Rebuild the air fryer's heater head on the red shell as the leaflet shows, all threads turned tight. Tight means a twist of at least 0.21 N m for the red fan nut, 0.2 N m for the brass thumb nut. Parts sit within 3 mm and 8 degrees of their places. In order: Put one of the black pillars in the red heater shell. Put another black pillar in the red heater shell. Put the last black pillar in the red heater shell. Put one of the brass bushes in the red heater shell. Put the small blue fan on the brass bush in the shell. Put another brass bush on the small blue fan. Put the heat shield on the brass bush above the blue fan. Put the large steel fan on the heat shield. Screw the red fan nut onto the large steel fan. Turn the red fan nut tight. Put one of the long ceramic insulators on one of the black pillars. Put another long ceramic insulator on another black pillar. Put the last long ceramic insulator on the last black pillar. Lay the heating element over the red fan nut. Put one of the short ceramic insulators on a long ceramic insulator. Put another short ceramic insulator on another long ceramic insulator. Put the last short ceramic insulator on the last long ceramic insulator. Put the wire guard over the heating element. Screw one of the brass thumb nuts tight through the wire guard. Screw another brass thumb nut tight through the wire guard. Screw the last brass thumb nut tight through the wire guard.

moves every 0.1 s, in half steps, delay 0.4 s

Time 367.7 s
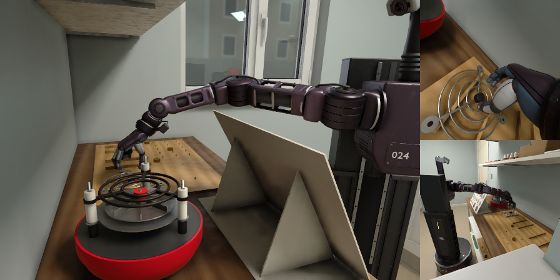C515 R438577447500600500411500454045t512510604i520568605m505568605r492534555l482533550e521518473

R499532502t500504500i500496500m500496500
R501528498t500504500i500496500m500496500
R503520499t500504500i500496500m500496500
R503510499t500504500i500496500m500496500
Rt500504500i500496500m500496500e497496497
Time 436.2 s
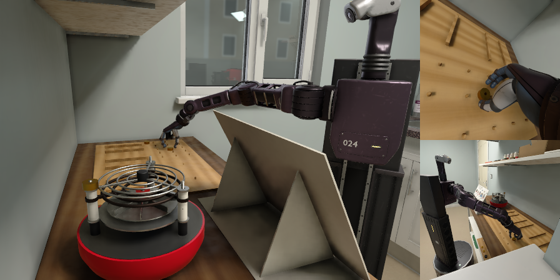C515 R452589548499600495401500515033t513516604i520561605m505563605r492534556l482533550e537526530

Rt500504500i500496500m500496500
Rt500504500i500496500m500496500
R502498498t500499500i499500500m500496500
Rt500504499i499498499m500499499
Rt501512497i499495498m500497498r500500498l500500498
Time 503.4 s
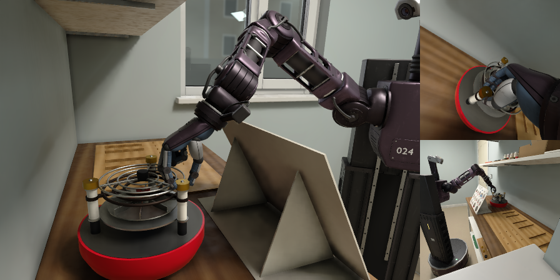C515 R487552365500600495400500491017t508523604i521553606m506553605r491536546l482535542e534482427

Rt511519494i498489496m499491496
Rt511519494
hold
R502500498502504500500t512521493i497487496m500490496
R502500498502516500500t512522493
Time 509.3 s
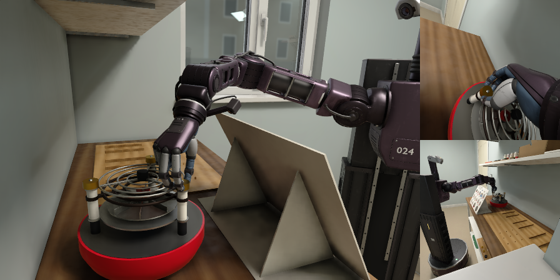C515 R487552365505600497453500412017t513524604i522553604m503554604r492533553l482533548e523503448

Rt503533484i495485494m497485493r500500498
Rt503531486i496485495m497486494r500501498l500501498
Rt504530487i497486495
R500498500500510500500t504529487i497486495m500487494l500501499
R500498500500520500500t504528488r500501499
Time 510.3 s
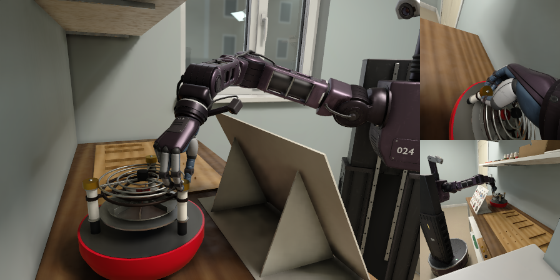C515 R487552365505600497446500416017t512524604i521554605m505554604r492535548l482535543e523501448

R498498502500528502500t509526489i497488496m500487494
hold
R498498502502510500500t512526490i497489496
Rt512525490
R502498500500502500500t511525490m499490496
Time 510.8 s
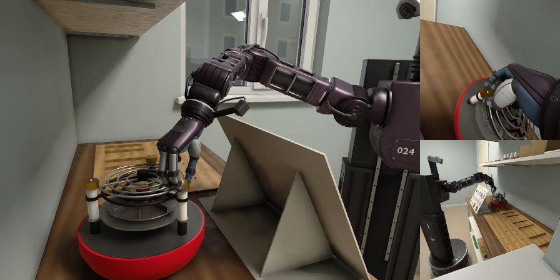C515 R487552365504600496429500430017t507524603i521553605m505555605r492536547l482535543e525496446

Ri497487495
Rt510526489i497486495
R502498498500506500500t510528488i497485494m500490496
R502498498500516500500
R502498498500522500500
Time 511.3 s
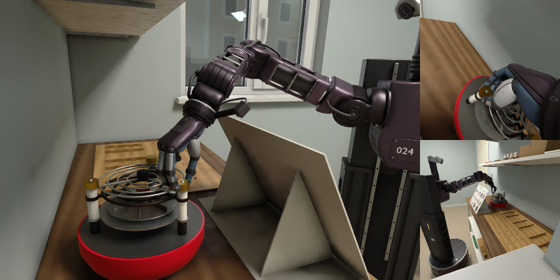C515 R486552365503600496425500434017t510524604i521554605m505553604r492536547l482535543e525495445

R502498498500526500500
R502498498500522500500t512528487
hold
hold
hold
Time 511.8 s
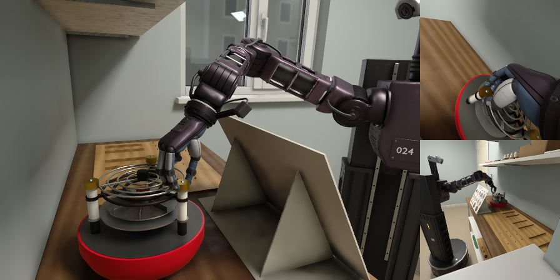C515 R487552365503600495419500442016t509524604i520554605m505553604r492536547l482535543e526493443

Rt508515496i498492498m500495498
Rt500499500i500499500m500499500
Rt500498500i500502500m500502500
Rt501496500i500504500m500504500
R504500499t502491500i500511500m500511500r500500501l500500501
Rt504483500i500515500m500516500r500499505l500498504
Rt504487500r500499504l500499503
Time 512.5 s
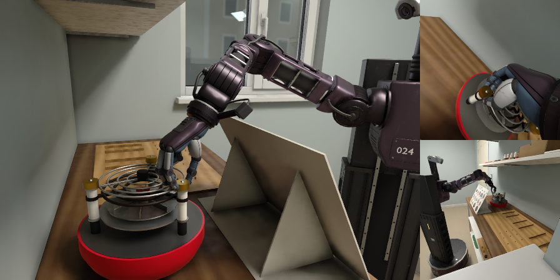C515 R486552365503600495415500448019t507522604i521554605m505554605r492536547l482535543e527492442

Rt503493500m500507500l501498504
Rt501499500r500498503l501499503
Rt501501501m500501501
hold
Rr500500501l500500501
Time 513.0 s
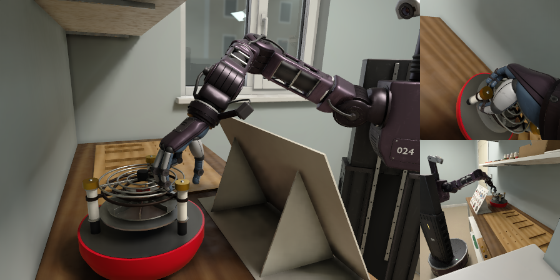C515 R487552365503600495414500448050t512507604i520570605m505570605r492535551l482534546e527492442

R502498500l500500501
Rr500501501l500500501
R502494500
R502486500r500501501
R504476501
R504468501
R504470501
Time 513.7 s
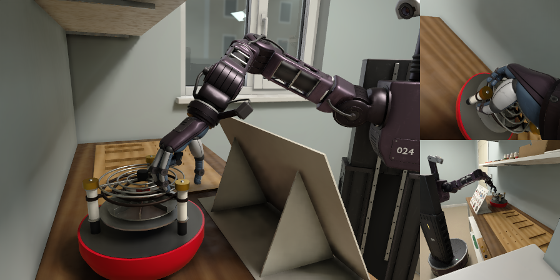C515 R487552365503600495414500448051t513508605i520571605m505571605r492533554l482533550e527492442

R502482500
hold
hold
hold
R509486509500494500500t500495500i499506501m500505500
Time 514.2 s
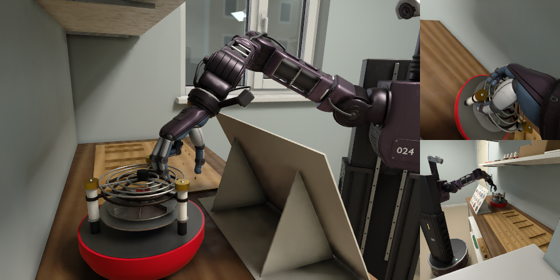C515 R487546365503600495414500448051t513508605i520571605m505571605r492534555l482533550e528490443

R515470522500488500500
R525456546500480500500i500504500e502506565
R535452564502474500500
R540450571500470500500
R540448571500468500500
R532446570502466500500
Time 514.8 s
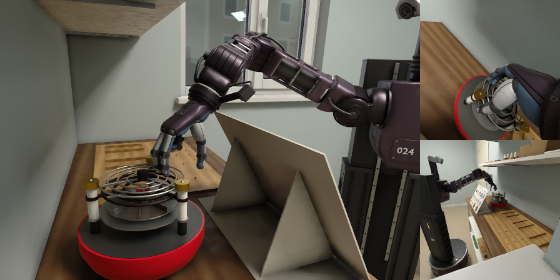C515 R488543368503600495417500444059t513504605i520576606m505575605r492534555l482533550e528491449

R524448568502466498500
R514458555502472498500
R506474537502480500500
R501488518502488500500
hold
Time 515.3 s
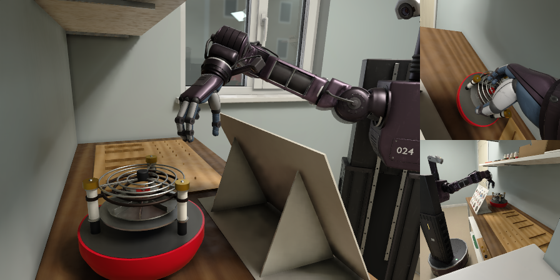C515 R496530385503600496434499425061t513503605i520576605m505576605r492534555l482533550e530497469

hold
hold
hold
hold
hold
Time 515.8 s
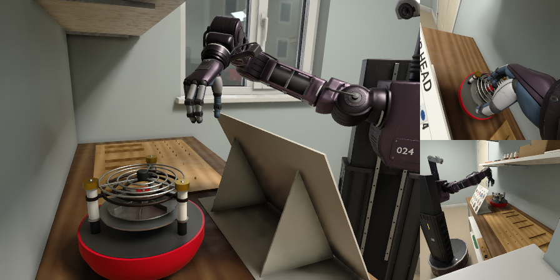C515 R497526392504600497444500417061t513503605i520576605m505576605r492534555l482533550e531499473

hold
hold
hold
hold
hold
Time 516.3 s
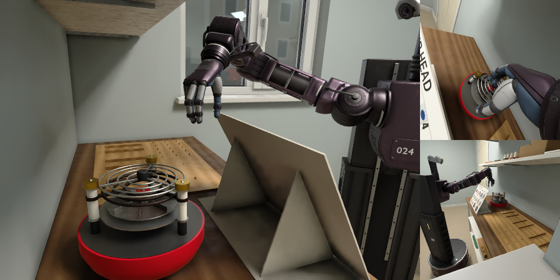C515 R497526392504600497444500417061t513503605i520576605m505576605r492534555l482533550e531499473

hold
hold
hold
hold
hold
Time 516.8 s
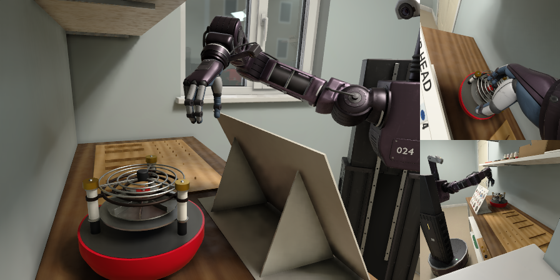C515 R497526392504600497444500417061t513503605i520576605m505576605r492534555l482533550e531499473

done
